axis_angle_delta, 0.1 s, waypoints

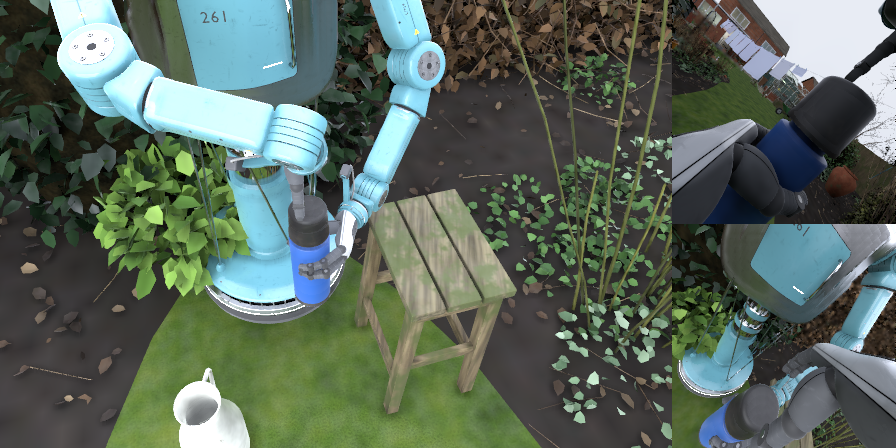R 432 44 901, 0 0 -100, -92 39 0, 93, tips 15 -7 124, 21 100 125, 4 102 125. L 434 24 729, 12 -99 -6, -99 -12 0, 51, tips 15 -14 123, 21 -80 125, 4 -80 125. Camera 1009 -63 1491, -63 17 -76, 27 96 0

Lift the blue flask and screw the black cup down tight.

right position: 0.0 0.0 -3.4; rotation: -0.01 -0.04 -1.00 3.3; gripper: 9.2; thumb: 0.0 -0.1 0.0; index: 0.0 0.0 0.0; middle: 0.0 -0.1 0.0
left position: 0.0 0.0 0.0; rotation: -0.74 0.67 0.06 0.2; gripper: 3.7; thumb: 0.3 -2.6 -0.4; index: 0.0 1.9 -0.3; middle: 0.0 1.1 -0.3
